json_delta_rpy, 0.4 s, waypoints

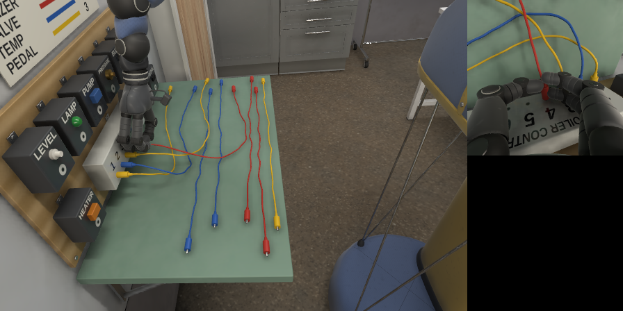R 857 -84 894, 13 25 -96, 12 95 27, 1, tips 0 -14 159, 15 3 160, -15 15 161. Base. Camera 534 523 1410, 10 -73 -67, -99 -4 -9

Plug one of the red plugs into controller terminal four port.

{"arm": {"position": {"x": 10.0, "y": 0.4, "z": 0.0}, "rotation": {"roll": -0.2, "pitch": -0.2, "yaw": 0.7}, "thumb": {"thumb_x": 0.0, "thumb_y": 18.1, "thumb_z": -11.1}, "index": {"index_x": 0.0, "index_y": -13.0, "index_z": -8.1}, "middle": {"middle_x": 0.0, "middle_y": -17.0, "middle_z": -9.0}}, "base": {"forward": -0.4, "left": 0.4, "turn_left": 0.0}}
